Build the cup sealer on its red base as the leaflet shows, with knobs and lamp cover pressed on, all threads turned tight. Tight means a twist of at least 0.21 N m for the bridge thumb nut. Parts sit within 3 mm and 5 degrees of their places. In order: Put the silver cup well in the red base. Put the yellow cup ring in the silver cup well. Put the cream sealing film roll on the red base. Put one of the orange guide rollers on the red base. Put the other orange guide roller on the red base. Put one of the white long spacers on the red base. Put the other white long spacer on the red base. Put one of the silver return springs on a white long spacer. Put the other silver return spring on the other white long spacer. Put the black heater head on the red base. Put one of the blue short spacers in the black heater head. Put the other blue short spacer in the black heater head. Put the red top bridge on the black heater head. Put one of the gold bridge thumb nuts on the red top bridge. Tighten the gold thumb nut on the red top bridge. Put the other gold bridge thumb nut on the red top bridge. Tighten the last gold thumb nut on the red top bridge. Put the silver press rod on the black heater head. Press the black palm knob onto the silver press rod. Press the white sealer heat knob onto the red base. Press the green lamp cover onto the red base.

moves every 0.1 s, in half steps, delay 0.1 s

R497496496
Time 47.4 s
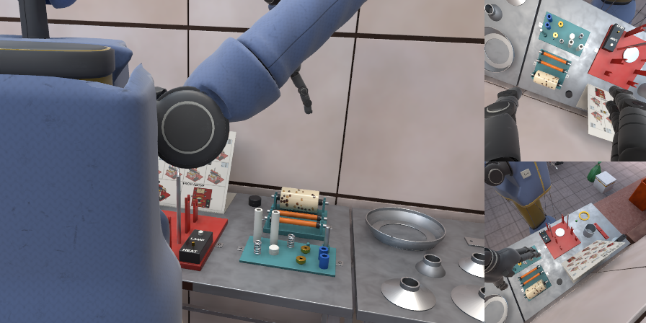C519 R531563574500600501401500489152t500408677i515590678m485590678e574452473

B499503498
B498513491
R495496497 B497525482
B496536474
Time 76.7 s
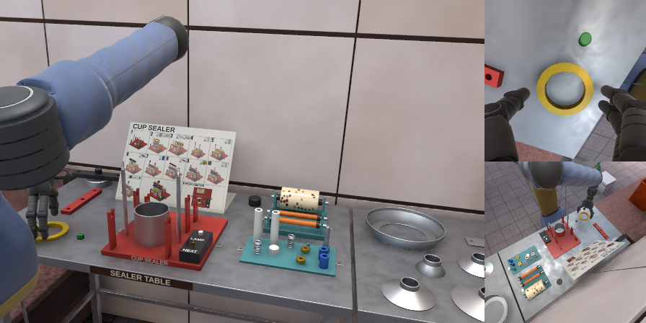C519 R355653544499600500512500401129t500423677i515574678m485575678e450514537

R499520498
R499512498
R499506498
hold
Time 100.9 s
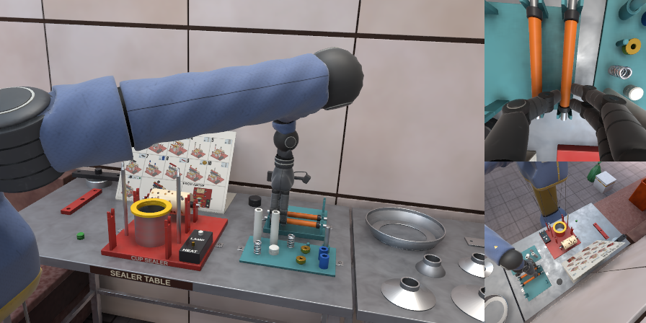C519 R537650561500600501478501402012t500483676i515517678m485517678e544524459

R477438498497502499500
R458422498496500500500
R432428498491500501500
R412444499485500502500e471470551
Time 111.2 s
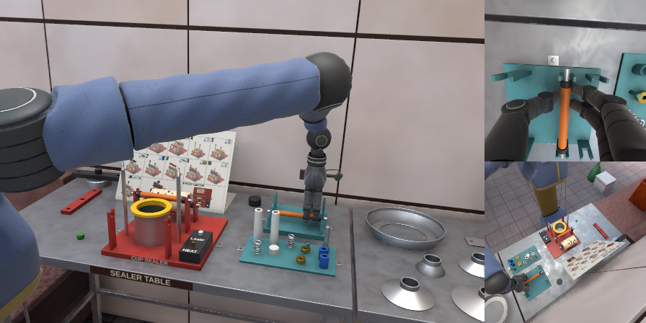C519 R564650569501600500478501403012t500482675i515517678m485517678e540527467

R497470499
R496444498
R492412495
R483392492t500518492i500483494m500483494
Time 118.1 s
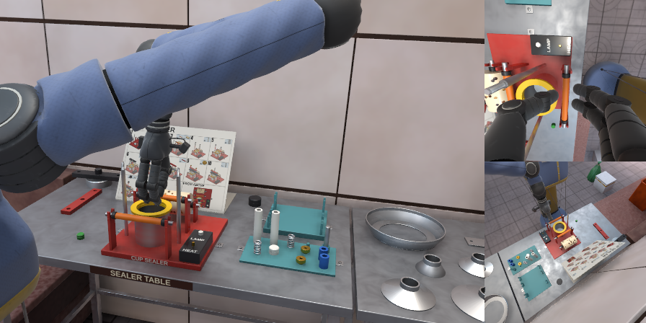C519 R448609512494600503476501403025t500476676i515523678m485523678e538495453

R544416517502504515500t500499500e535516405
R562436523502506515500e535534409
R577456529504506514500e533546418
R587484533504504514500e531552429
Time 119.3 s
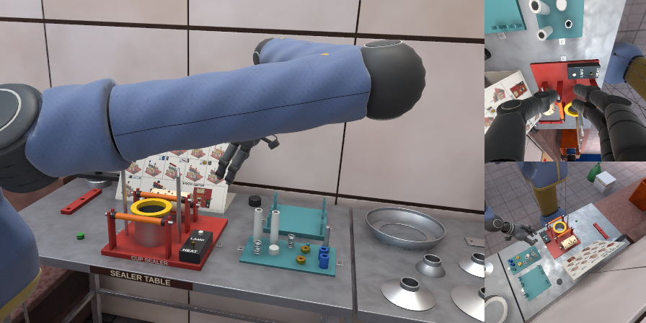C519 R500605533461591514465500406026t500475677i515524678m485523678e554520413

R577548529507506512500
R571556526506504510500e504522500
R563560522505504508500
R538550516
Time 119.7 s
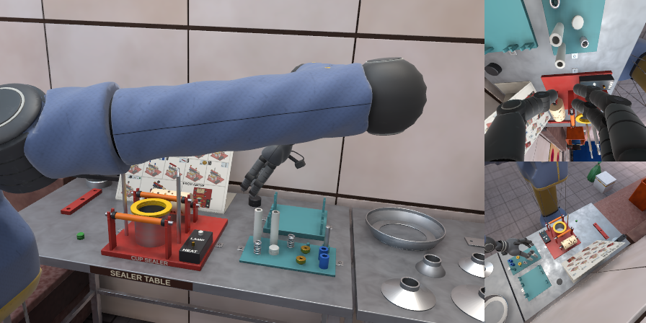C519 R515616539454587518463499407026t500475677i515524678m485523678e555524413

R516536507e503528508
R501514502502502499500
hold
hold
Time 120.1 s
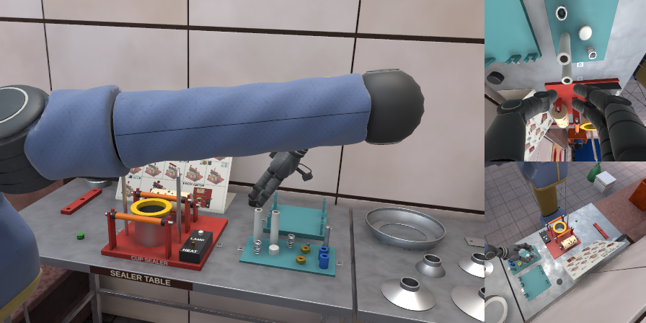C519 R519623541452586520461500408026t500475677i515524678m485523678e555529414

hold
hold
hold
R500516496t500498500i500502500m500503500
R503536493501500497500e502526503
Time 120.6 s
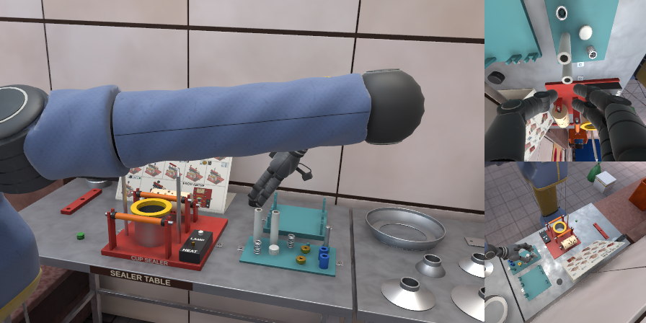C519 R519623541453586520461500408026t500475677i515524678m485523678e555529414

R502548496m500502500
R499548498
R496536498
R496522498
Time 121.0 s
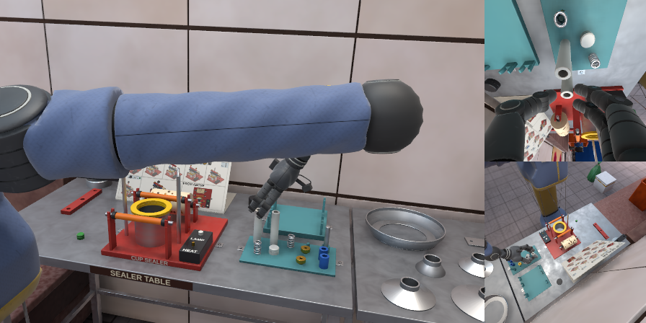C519 R520633540454586520461500408030t500473677i515525678m485525678e556533415

R498508497
hold
hold
R497498499
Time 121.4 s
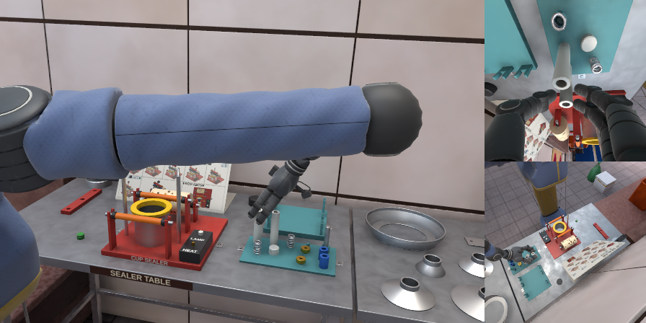C519 R520636540454586520461501408030t500473677i515525678m485525678e556534415

Rt500504500i500496500m500495500
Rt500505500i500495500m500494500
Rt500505500
Rt500505500i500495500m500494500
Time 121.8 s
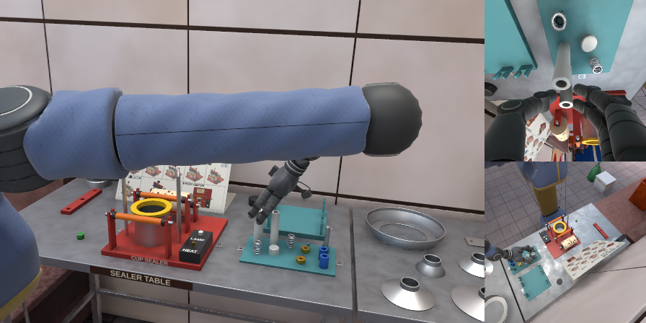C519 R520637540454586520461501408024t500476677i515523678m485522678e556534415

Rt500505500i500495500m500494500
Rt500505500i500495500m500494500
Rt500499500i500495500m500499499
Rt500503498i500498499m500496498
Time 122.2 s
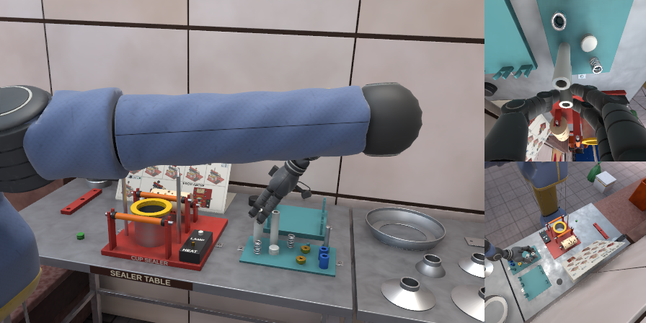C519 R520636540454586520461501408015t500480677i515518678m485518679e556534415

Rt500509497i500495498m500492497
Rt500516494i500492496m500489496
R497494499t500516494i500490496m500489496
R497480499m500489496
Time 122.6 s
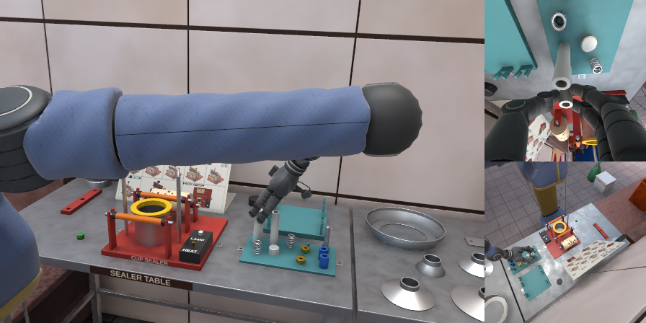C519 R520637540454586520461501408013t500481676i515517678m485516678e556534415

R494460499i500489496
R483432496500498500500
R468408494
R450404491499496498500e496472500
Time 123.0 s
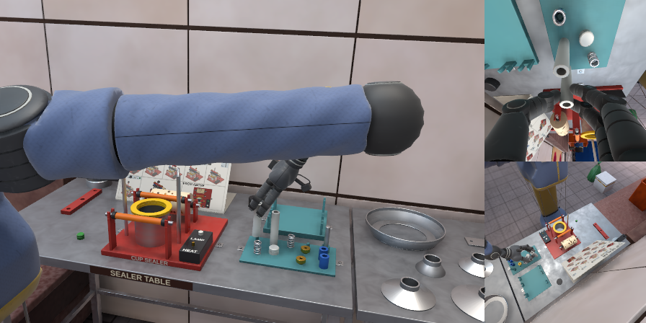C519 R518629540454586520462501408011t500482676i515517678m485515678e556533414

R435410491498492497500
R427416489498492497500
R423420487496492498500
R420422486497492499500
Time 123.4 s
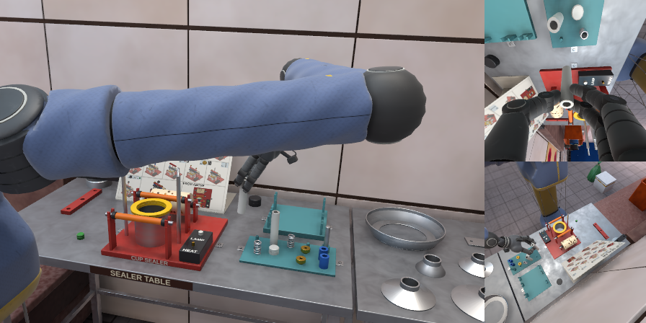C519 R506609538455588518465501406011t500482676i515517678m485515678e555527413

R419424487499492498500
R419426487499492498500e493466519
R416426487499492498500
R416426487499492498500
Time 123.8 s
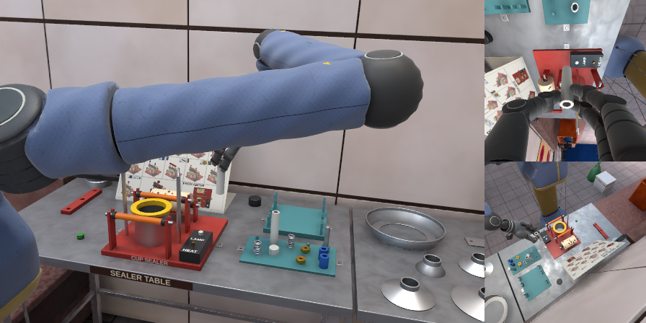C519 R489593535456589515470501404011t500482676i515517678m485515678e554521416

R416430487497492499500
R415432485497492499500e486458530
R418436486499492498500
R436456488
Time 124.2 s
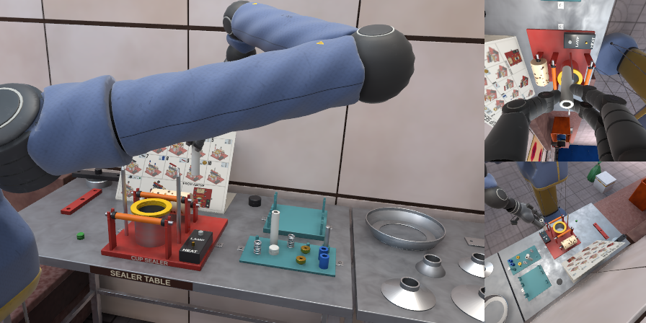C519 R470578532457590511476501403011t500482676i515517678m485515678e551512422

R458478493
R481492496
hold
hold
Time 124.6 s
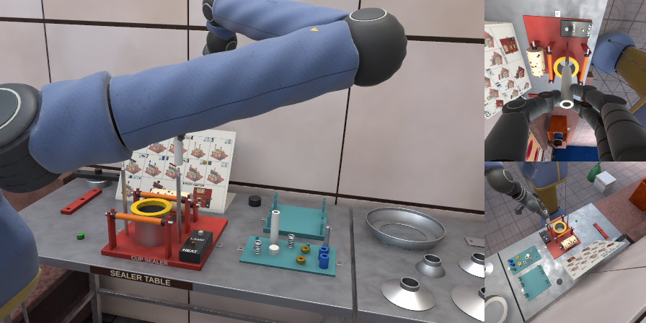C519 R461572530458590510478501403011t500482676i515517678m485515678e550508426

hold
hold
hold
R496510500497500499500
R495524503496500498500
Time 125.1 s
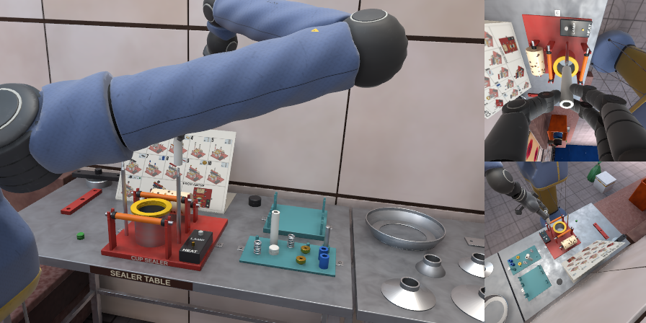C519 R461572530457590510478501402011t500482676i515517678m485515678e550508426

R495530503
R497528499
R498524497
R498520497
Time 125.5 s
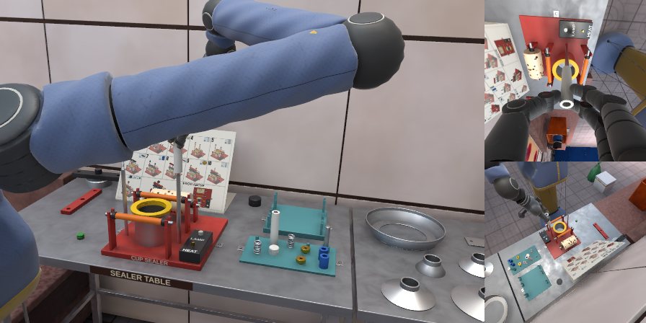C519 R460578531458590509478499402011t500482676i515517678m485515678e550509428

R496530498e502508496
R497544499
R497566499
R499590498
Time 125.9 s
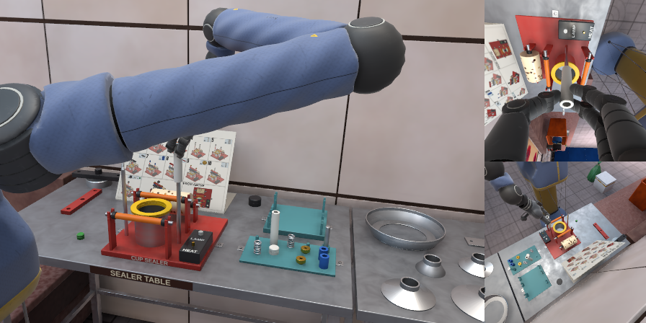C519 R460586531458590509478499402011t500482676i515517678m485515678e550511428

R499598498
R498598497e505534504
R498598497
R498596497502500499500
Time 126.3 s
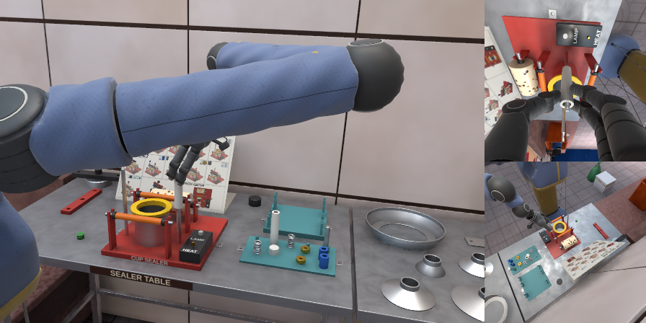C519 R460608531458590508478499402011t500482676i515517678m485515678e552519430

R499596498
R499592498e504532510
R499564498e499520510
R499530498
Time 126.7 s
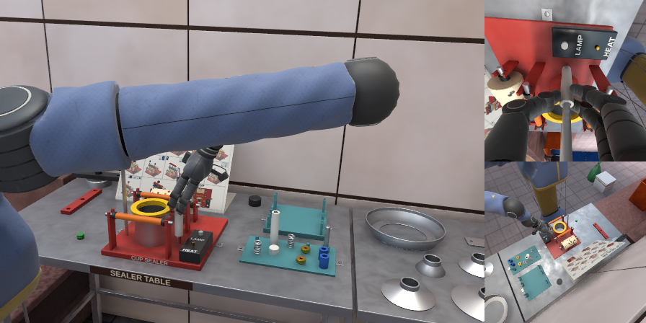C519 R460630531458591508478499402011t500482676i515517678m485515678e552527433

R498508497
hold
hold
Rt500510496i500491497m500493498
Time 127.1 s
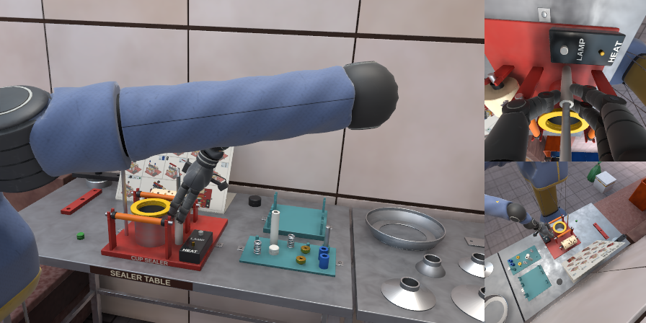C519 R460634531458591509478499402012t500481676i515517678m485516678e552528434

Rt500503499i500497499m500498499
Rt500499500i500501500m500501500
R497496499t500498500i500502500m500502500
R497484499t500497500i500503500m500503500
R500466500t500496500i500504500m500504500
R510440501t500493500i500508500m500509500
R524424501t500495500i500506500m500507500
